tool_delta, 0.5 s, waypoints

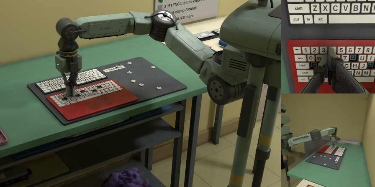R -239 844 1540, -1 100 0, 84 1 55, 0. Base. Camera 877, 1 48 88, 100 -3 0

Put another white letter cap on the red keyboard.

R513530467500500493524 B500500500
